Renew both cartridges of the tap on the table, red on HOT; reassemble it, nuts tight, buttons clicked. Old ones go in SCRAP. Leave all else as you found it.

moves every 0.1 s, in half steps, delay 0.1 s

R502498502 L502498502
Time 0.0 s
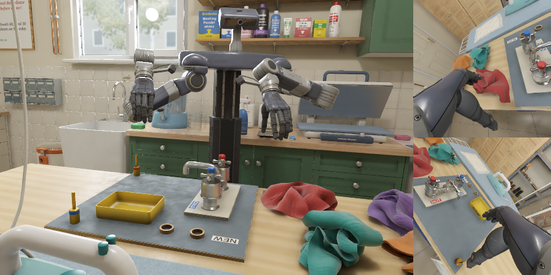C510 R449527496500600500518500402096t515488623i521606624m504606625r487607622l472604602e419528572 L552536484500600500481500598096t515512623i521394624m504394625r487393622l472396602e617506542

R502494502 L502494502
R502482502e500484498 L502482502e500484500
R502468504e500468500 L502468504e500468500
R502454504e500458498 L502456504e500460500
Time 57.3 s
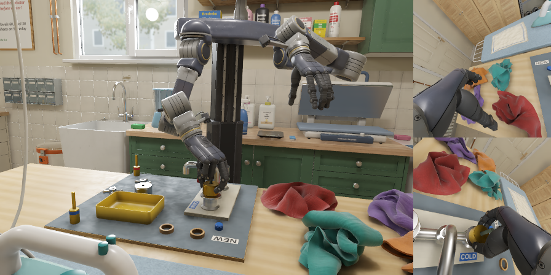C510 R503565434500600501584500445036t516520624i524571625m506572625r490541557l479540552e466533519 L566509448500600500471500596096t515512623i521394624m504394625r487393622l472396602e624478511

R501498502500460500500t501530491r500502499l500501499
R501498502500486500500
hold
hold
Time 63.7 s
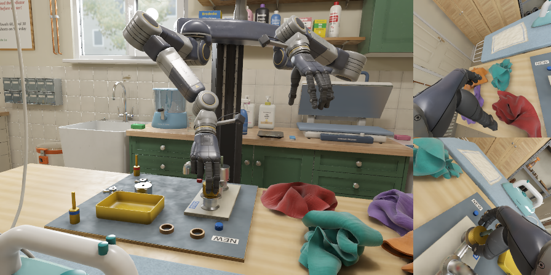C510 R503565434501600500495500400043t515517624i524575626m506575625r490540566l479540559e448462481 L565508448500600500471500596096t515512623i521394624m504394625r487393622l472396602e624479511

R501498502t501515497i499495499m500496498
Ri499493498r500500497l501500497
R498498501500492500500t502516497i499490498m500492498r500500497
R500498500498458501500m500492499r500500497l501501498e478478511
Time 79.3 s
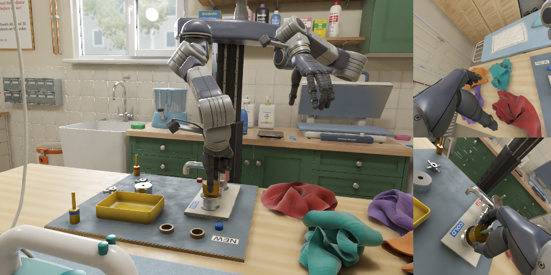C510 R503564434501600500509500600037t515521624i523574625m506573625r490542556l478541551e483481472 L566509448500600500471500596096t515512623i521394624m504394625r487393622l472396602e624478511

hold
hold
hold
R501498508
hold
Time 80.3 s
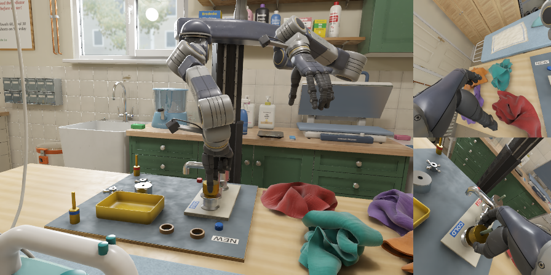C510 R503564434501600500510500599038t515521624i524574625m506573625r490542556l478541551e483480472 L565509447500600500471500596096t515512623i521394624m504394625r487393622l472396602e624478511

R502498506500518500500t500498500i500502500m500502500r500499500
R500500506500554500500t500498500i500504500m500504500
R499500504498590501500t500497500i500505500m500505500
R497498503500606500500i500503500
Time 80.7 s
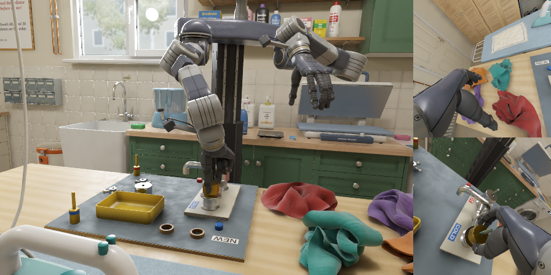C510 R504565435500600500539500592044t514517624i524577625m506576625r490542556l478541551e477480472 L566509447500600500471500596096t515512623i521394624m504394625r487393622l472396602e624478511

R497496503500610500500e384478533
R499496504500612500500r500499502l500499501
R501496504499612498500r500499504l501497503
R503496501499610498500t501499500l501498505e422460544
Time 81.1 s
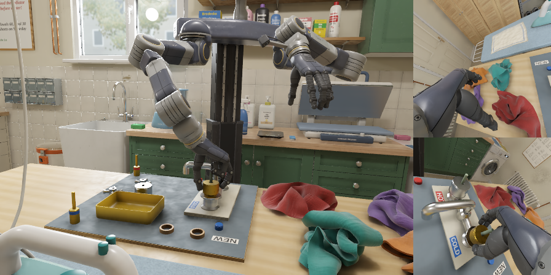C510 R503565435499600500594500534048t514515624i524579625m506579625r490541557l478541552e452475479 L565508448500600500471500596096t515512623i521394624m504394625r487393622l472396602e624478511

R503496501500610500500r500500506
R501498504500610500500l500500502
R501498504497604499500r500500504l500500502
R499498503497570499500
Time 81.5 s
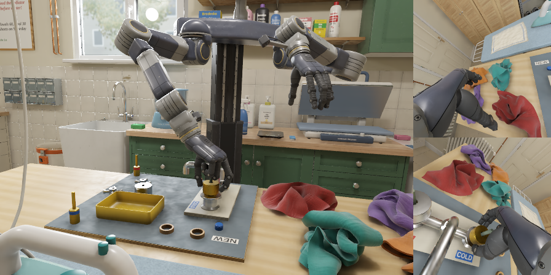C510 R504564435500600501589500454049t515515624i524579625m506579625r490540564l478539556e440463486 L565509448500600500471500596096t515512623i521394624m504394625r487393622l472396602e624478511

R501498502498534501500r500500502l501500502
R500498500500518500500
R501498502500514500500l500500502
R501498502500514500500
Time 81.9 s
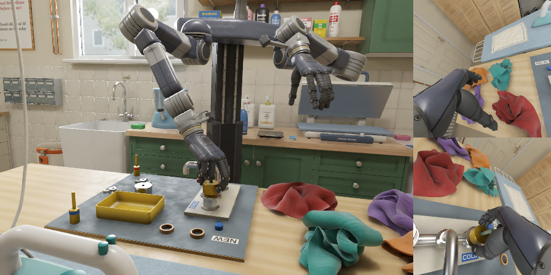C510 R503564435501600500573500431049t515515624i524579625m506579625r490540566l479539558e445454484 L566509447500600500471500596096t515512623i521394624m504394625r487393622l472396602e624478511

R501498504500514500500
R501498504500514500500
R503496501498514501500
R504496499498514501500e509502495
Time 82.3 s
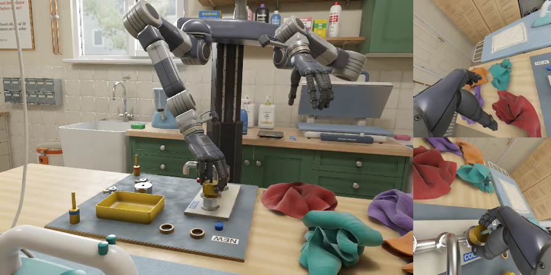C510 R503564435501600500566500425049t515515624i524579625m506579625r490540566l478539560e448451482 L565509448500600500471500596096t515512623i521394624m504394625r487393622l472396602e624478511

R501500502500514500500e494510502
R499500504501516502500
R500500506501516502500e503502497
R501498504500514500500
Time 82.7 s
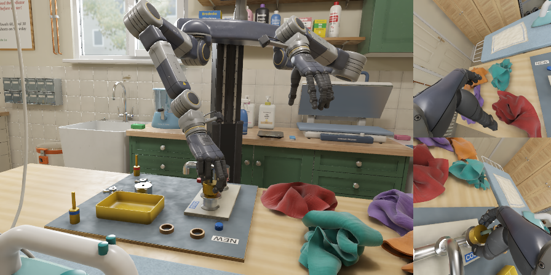C510 R503564435500600500556500417049t515515624i524579625m506579625r490540566l478539560e449451482 L565508447500600500471500596096t515512623i521394624m504394625r487393622l472396602e624479511

R501498504500514500500
R503498501500526500500
R502498499499562498500e502530493
R503498501500594500500t500506500i500494500m500494500e492564494
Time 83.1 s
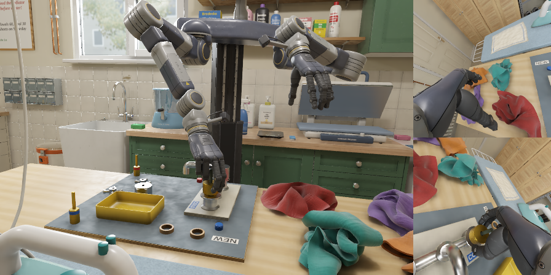C510 R503564434500600500539500408049t515515624i524579625m506579625r490540566l478539560e449451481 L565509448500600500471500596096t515512623i521394624m504394625r487393622l472396602e624478511

R500500506501604502500t500501500i500499500m500498500e503584489
R500500506501594502500t500507499i500497499m500497499r500500499l501500499e517584486
R501500504500556500500t500504500i500495500m500495500r500499500l501500500
R501500504t500504500i500495500m500495500r500499500
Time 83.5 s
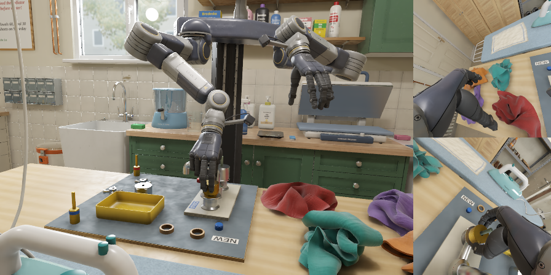C510 R503564435501600500470500405041t515520624i524576625m506576625r490540566l479539559e449466480 L565509448500600500471500596096t515512623i521394624m504394625r487393622l472396602e624478511

Rt500499500i500501500m501500500
R501498504500488500500t501507499i499499500m500499499r500501499l500500499
R501498504500452500500t501514497i499495499m500495498r500500497l500500497
R501498502500418500500t501516497i499492499m500492498e446488534
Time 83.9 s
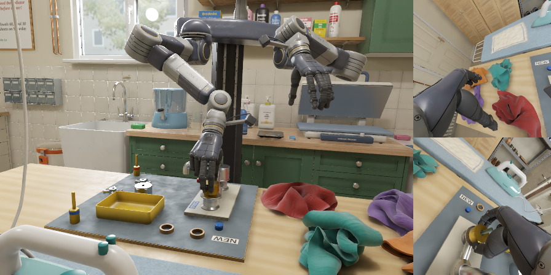C510 R503564435501600501475501403039t516521624i524575626m506575625r490540565l479539559e449468480 L565509447500600500471500596096t515512623i521394624m504394625r487393622l472396602e624478511

R501498502498406501500i499492498r500500497l501500497e460468527
R501498502497406499500t500516497i499491498m500491498r500500497e494438508
R503498501500404500500r500500497l501501498
R504496501500406500500r500500497l500501498
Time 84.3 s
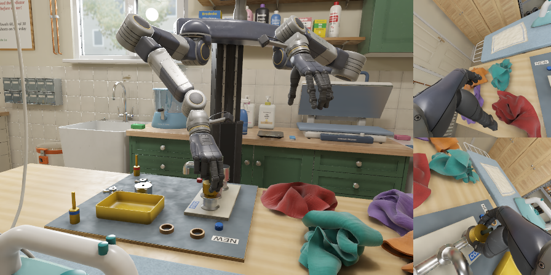C510 R503564435500600500544500410037t516522624i524574625m506574625r490540561l479539555e442460485 L565508448500600500471500596096t515512623i521394624m504394625r487393622l472396602e624479511

R504496501499428498500r500500497l500500498e535466485
R503496503499454498500l500500498
R501498504500466500500
R501498504499466498500r500501498l500501499
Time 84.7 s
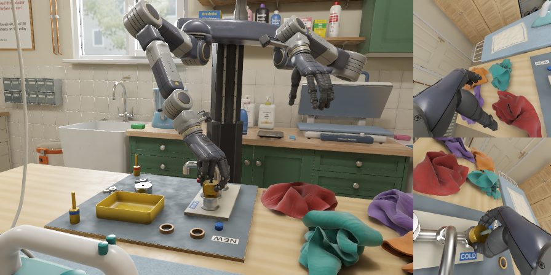C510 R503564435500600500581500441037t515521624i523573625m506573625r491539558l479540553e448451482 L565509447500600500471500596096t515512623i521394624m504394625r487393622l472396602e624479511

R501498504499466498500e499518496
R503498503500462500500e493528498
R505498503500438500500t500517496r499502499l500501499e491550497
R505496503499412498500e496574493
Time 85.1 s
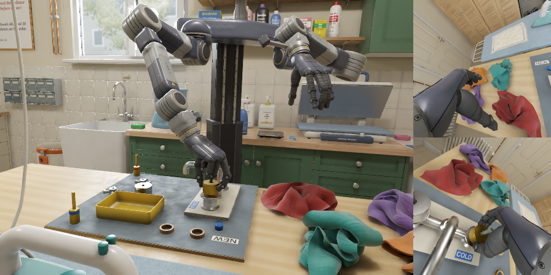C510 R503564435500600500595500468037t515521624i523573625m506573625r491540557l479541552e448454482 L565509448500600500471500596096t515512623i521394624m504394625r487393622l472396602e624478511

R505498503500402500500e511588488 Le500500500
R503498503500402500500e538582480
R503498503500402500500
R503498503500402500500
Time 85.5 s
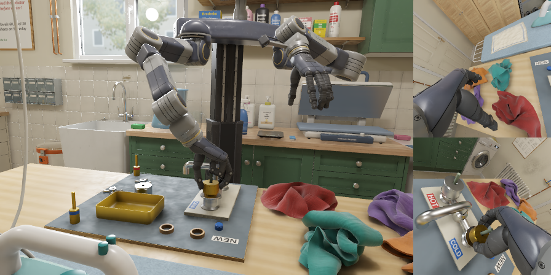C510 R503564435500600500592500539037t515521624i523573625m506573625r490542556l478541551e450470479 L565509447500600500471500596096t515512623i521394624m504394625r487393622l472396602e624478511

R503498503500402500500e605544469
R504498505500400500500
R504498505500400500500
R504498505500412500500t500512498i500495500m500495499r500501500
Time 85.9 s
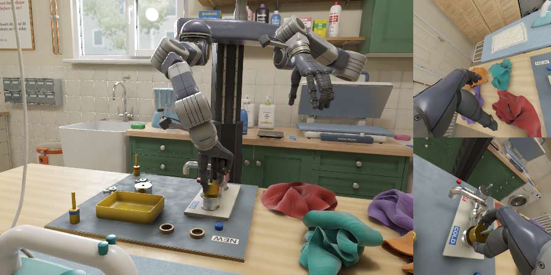C510 R503564434501600500541500591037t515521624i523573625m506573625r490542556l478541551e470478473 L565509447500600500471500596096t515512623i521394624m504394625r487393622l472396602e624478511

R504498505500450500500t500504500i500499500m500498500
Rt500499500i500501500m500501500r500499500
R502498506500504500500t500498500i500502500m500502500r500499500
R502498506500522500500t499497500i500503500m500504500
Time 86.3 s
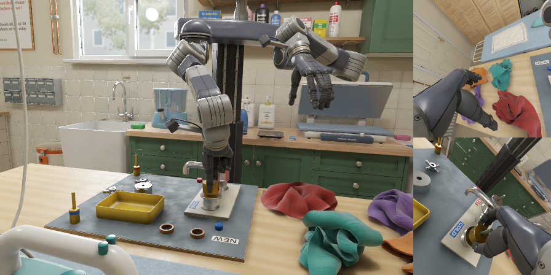C510 R503564434501600500512500599040t515519625i524574625m506574626r490542556l478541551e482480472 L566508448500600500471500596096t515512623i521394624m504394625r487393622l472396602e624478511

R502500506500558500500t500497500i500504500m500504500
R499498504500592500500t500497500i500502500
R499496504500608500500
R499496503500610500500r500500501l500499501
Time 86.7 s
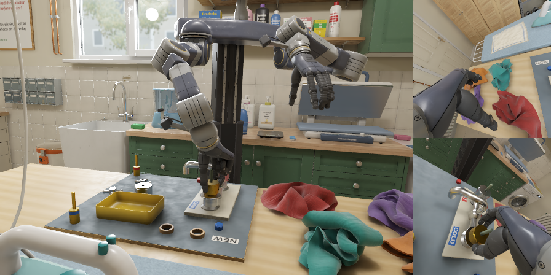C510 R503564435500600500558500581047t515516625i524578625m506579626r490542556l478541551e471479473 L566509447500600500471500596096t515512623i521394624m504394625r487393622l472396602e624478511

R499496504500610500500i500501500r500498503l501498503
R501496504497612499500r500499506l501498505e401466546
R503496503497612499500
R503496501499610498500r500500503
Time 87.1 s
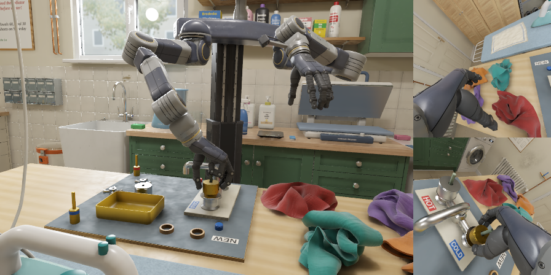C510 R503564435500600500599500512048t515515625i524578625m506579626r490540561l479539555e446472482 L565508448500600500471500596096t515512623i521394624m504394625r487393622l472396602e624478511

R503498501499610498500r500500502l500500502
R501498504500602500500r500500502
R499498504500566500500r500500502l500500502
R501498502498532501500r500500502
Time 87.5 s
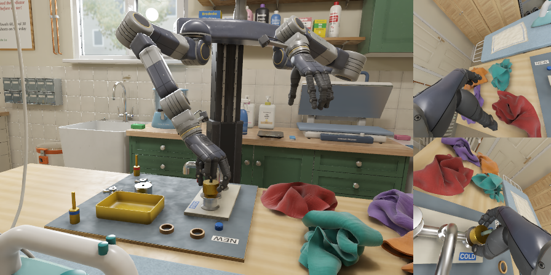C510 R503564435500600501580500440048t515515625i524578625m506579626r490540564l479539558e441458485 L565508448500600500471500596096t515512623i521394624m504394625r487393622l472396602e624478511

R501498502498516501500r500500502l500500502
R501498502500514500500
R501498502500514500500
R501498502500514500500
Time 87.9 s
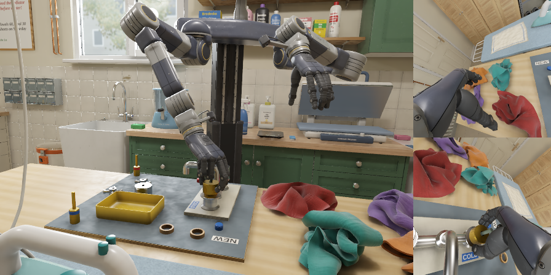C510 R503564435500600501570500429048t515515625i524578625m506579626r490540566l478539560e446452483 L565509447500600500471500596096t515512623i521394624m504394625r487393622l472396602e624478511

R501498502500514500500
R504496501497514499500e513496494
R504496501497514499500e503506497
R499500503501514502500e499508498
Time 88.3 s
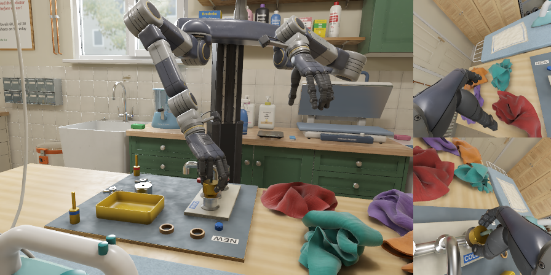C510 R504564434501600499562499422048t515515625i524578625m506579626r490540566l478539560e449450482 L565509448500600500471500596096t515512623i521394624m504394625r487393622l472396602e624478511

R497502505501514502500
R500500506500514500500
R501498504500516500500
R503498501500516500500
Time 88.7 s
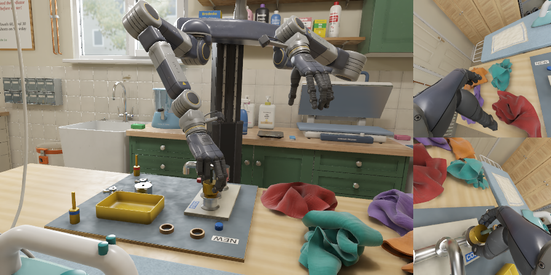C510 R503564435501600500553500415048t515515625i524578625m506579626r490540566l478539560e448451482 L565509448500600500471500596096t515512623i521394624m504394625r487393622l472396602e624478511

R503498501500530500500e510508493
R503498501500566500500e500532494
R501498502500596500500t500506500i500493500m500493500e505554488
R500500506500606500500i500490500m500490500e506586487
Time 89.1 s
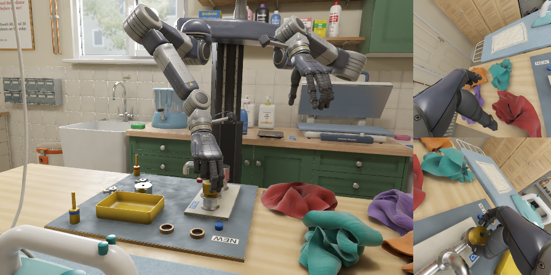C510 R504564434501600500519500402048t515515625i524578625m506578626r490540566l478539560e448454481 L565509448500600500471500596096t515512623i521394624m504394625r487393622l472396602e624478511

R502498506501592502500i500495500m501495500e510592491
R499500504503550501500t500501500
Rt501507499i499496499m500495498r500500499l501500499
R501498504498500501500t502514497i498492498m499492497r500500497l501500497
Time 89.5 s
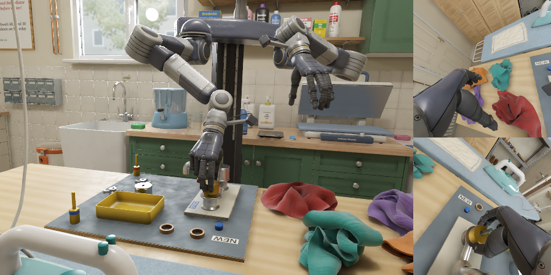C510 R503564435500600501467501406039t514519625i524573626m507574626r490540566l478539560e449468480 L566509447500600500471500596096t515512623i521394624m504394625r487393622l472396602e624478511

R501498504498498501500t502517496i498491498m499491497
R501498504500498500500m500491497r500500497l501500497
Ri499490498r500500497l501501497
Rr500500497
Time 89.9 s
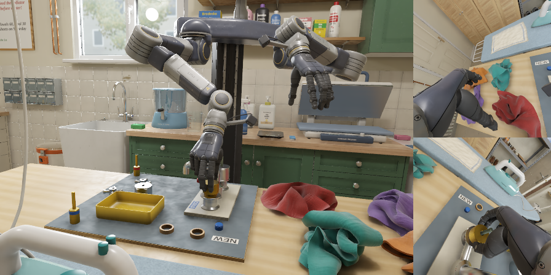C510 R503564435500600500468500405037t515521624i524573625m506573625r490540562l479539556e449469480 L565509448500600500471500596096t515512623i521394624m504394625r487393622l472396602e624478511

Rt501515497r500500497l500500498
R501498504500484500500r500500497l500500498
R501498504500446500500e461492523
R501498504500416500500
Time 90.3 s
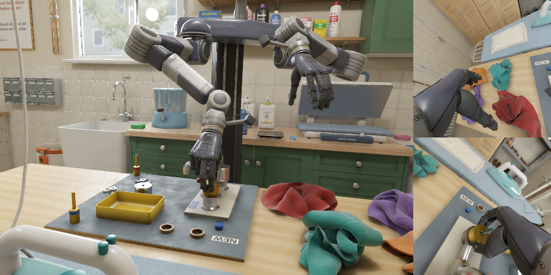C510 R503564435500600500478500402037t515521624i524573625m506573625r490540559l479540553e448468480 L565509447500600500471500596096t515512623i521394624m504394625r487393622l472396602e624478511

R501498504497406499500r500501498l500501499e467452523
R501498504499404498500
R503498503500402500500
R505496503498410501500t500515497r499501499l500501499
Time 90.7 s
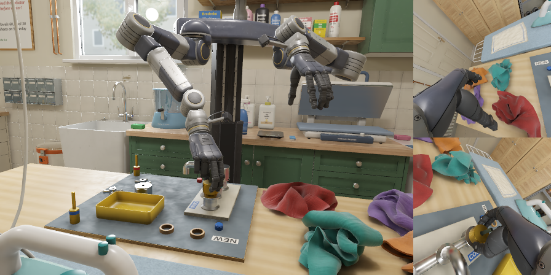C510 R503564435500600500547500412036t515521624i524573625m506573625r490541557l479541552e442459485 L565508448500600500471500596096t515512623i521394624m504394625r487393622l472396602e624478511

R503496503499434498500e535468485
R501496504499456498500
R501498504500466500500i499492499r500502499
R501498504500468500500e508508493
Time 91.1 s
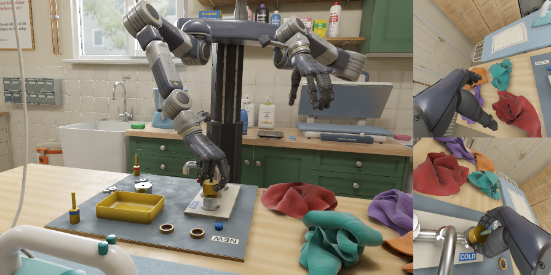C510 R503564435500600500581499442037t515520624i524572625m506572625r490542556l478542551e448451482 L566509447500600500471500596096t515512623i521394624m504394625r487393622l472396602e624478511

R501496504500468500500
R501498504500462500500e499522496
R503498503500438500500e492546496
R504496505500414500500e496568493
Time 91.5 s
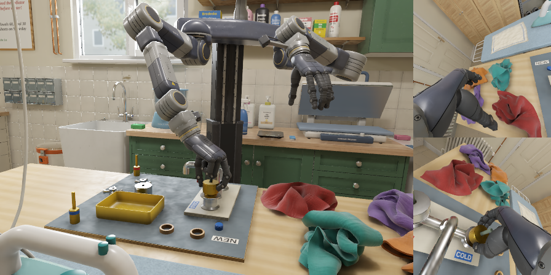C510 R503564435500600500595500468037t515520624i524572626m506572625r490543556l478542551e449453481 L565509448500600500471500596096t515512623i521394624m504394625r487393622l472396602e624478511

R503496503500404500500e508584487
R503498503500402500500e530590482 Le500498500
R501498504500402500500
R499498504500402500500
